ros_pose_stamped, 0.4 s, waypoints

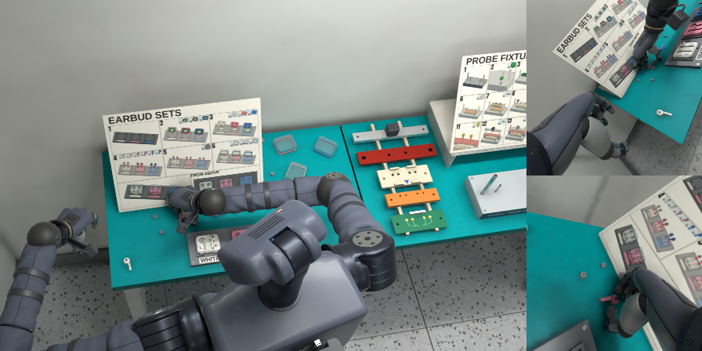R 518 45 -4, 0 0 -100, 89 46 0, 16, tips 17 25 107, 17 68 108, 6 43 74, -10 41 65, -22 40 59. L 482 310 128, 0 -1 -100, -74 67 -1, 40, tips 15 -9 124, 15 -85 125, 6 -43 74, -10 -40 66, -21 -39 60. Base. Camera -299 273 1659, 44 -26 -86, -39 -92 7
right_pose: {position: {x: 0.5180, y: 0.0446, z: -0.0039}, orientation: {x: -0.519, y: -0.855, z: 0.001, w: 0.001}}
right_gripper: {position: 0.0156}
right_thumb: {thumb_x: 0.0174, thumb_y: 0.0251, thumb_z: 0.1067}
right_index: {index_x: 0.0172, index_y: 0.0681, index_z: 0.1077}
right_middle: {middle_x: 0.0064, middle_y: 0.0433, middle_z: 0.0740}
right_ring: {ring_x: -0.0097, ring_y: 0.0407, ring_z: 0.0655}
right_little: {little_x: -0.0216, little_y: 0.0396, little_z: 0.0590}
left_pose: {position: {x: 0.4823, y: 0.3099, z: 0.1277}, orientation: {x: 0.404, y: -0.915, z: 0.004, w: 0.000}}
left_gripper: {position: 0.0403}
left_thumb: {thumb_x: 0.0151, thumb_y: -0.0086, thumb_z: 0.1241}
left_index: {index_x: 0.0146, index_y: -0.0848, index_z: 0.1252}
left_middle: {middle_x: 0.0061, middle_y: -0.0431, middle_z: 0.0737}
left_ring: {ring_x: -0.0097, ring_y: -0.0403, ring_z: 0.0659}
left_little: {little_x: -0.0210, little_y: -0.0388, little_z: 0.0598}
base: {forward: 0.0000, left: 0.0000, turn_left: 0.000}

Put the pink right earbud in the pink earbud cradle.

right_pose: {position: {x: 0.5183, y: 0.0446, z: -0.0039}, orientation: {x: -0.519, y: -0.855, z: 0.001, w: 0.001}}
right_gripper: {position: 0.0085}
right_thumb: {thumb_x: 0.0174, thumb_y: 0.0301, thumb_z: 0.1067}
right_index: {index_x: 0.0172, index_y: 0.0639, index_z: 0.1084}
right_middle: {middle_x: 0.0064, middle_y: 0.0434, middle_z: 0.0738}
right_ring: {ring_x: -0.0097, ring_y: 0.0408, ring_z: 0.0651}
right_little: {little_x: -0.0215, little_y: 0.0396, little_z: 0.0591}
left_pose: {position: {x: 0.4823, y: 0.3098, z: 0.1277}, orientation: {x: 0.404, y: -0.915, z: 0.004, w: 0.000}}
left_gripper: {position: 0.0405}
left_thumb: {thumb_x: 0.0151, thumb_y: -0.0091, thumb_z: 0.1242}
left_index: {index_x: 0.0146, index_y: -0.0841, index_z: 0.1253}
left_middle: {middle_x: 0.0061, middle_y: -0.0434, middle_z: 0.0734}
left_ring: {ring_x: -0.0097, ring_y: -0.0404, ring_z: 0.0657}
left_little: {little_x: -0.0212, little_y: -0.0392, little_z: 0.0594}
